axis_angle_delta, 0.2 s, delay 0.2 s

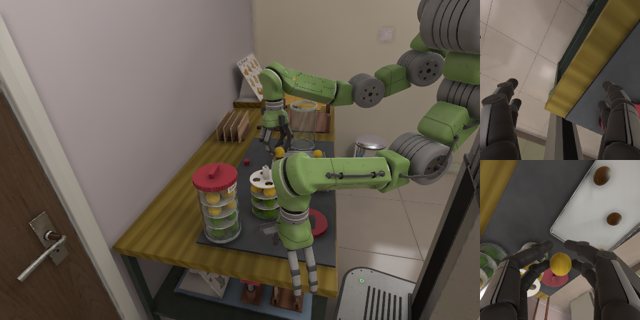R 510 56 175, -5 6 -100, -58 -81 -2, 15, tips 18 -17 145, 18 14 144, -18 25 147, -18 -24 146. L 318 437 88, 0 0 -100, 64 -76 1, 126, tips 18 74 147, 18 -74 147, -18 -74 147, -18 74 147. Base. Camera 184 861 632, 45 -74 -50, -88 -47 -8

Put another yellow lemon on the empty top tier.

right position: 1.5 5.3 2.8; rotation: 0.08 0.15 -0.99 8.6; gripper: 1.5; thumb: 0.0 0.1 0.0; index: 0.0 0.0 0.0; middle: 0.0 -0.9 -0.2; ring: 0.0 0.9 -0.3
left position: 0.1 0.0 0.0; rotation: -0.55 0.82 -0.14 0.1
